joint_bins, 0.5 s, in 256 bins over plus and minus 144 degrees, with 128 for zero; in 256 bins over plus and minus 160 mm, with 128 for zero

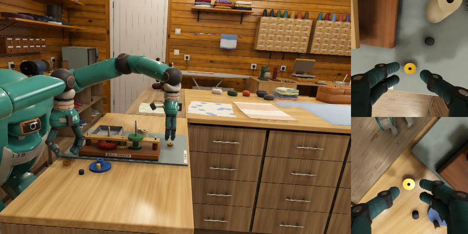R joints 119 55 -64 119 -75 98 -154, 401 -69 931, 0 0 -100, 40 92 -1, 31, tips 0 -25 146, 12 24 147, -12 24 147. L joints 139 55 -112 60 -58 84 143, 647 230 940, 0 0 -100, -43 90 0, 32, tips 0 26 145, 12 -23 147, -12 -24 146. Torso joints 361. Base. Camera 998 -664 1298, -33 90 -28, 93 36 6

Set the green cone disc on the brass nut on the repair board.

132 128 125 127 131 126 172 87 128 128 128 128 128 128 128 128 128 130 128 130 130 127 130 108 129 128 133 128 128 123 128 128 124 128 130 128 128 128
